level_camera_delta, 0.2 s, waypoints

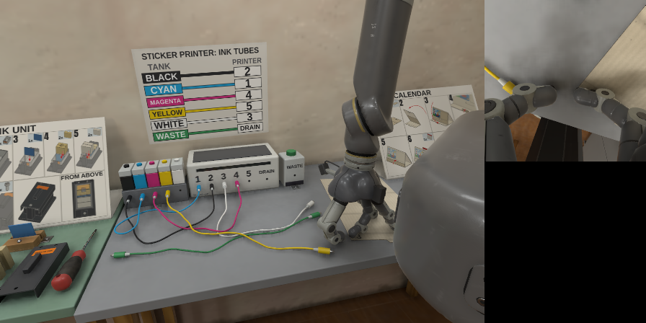R 216 395 499, -7 100 -3, 89 8 44, 19, tips 0 -22 158, 30 125 157, 0 20 160, -30 126 156. Base. Camera 405, -2 36 93, 100 6 0

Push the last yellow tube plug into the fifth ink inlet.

R526501492500488501501t500500500i500499501r500499501 B500500500
